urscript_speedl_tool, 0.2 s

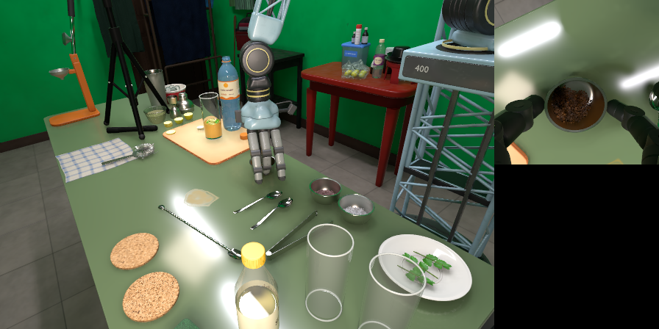R 15 432 748, 1 100 -7, 16 -7 -98, 78, tips 0 -53 176, 30 101 173, 0 48 178, -30 101 173. Camera 475, -3 51 86, 100 7 0

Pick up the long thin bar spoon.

speedl(in_tool([0.000, 0.000, 0.000, 0.00, 0.00, 0.00]), a=5)
rq_move(105)
set_thumb([0.000, 0.010, 0.000])
set_index([0.000, 0.029, -0.023])
set_middle([0.000, 0.006, -0.002])
set_ring([0.000, 0.029, -0.023])
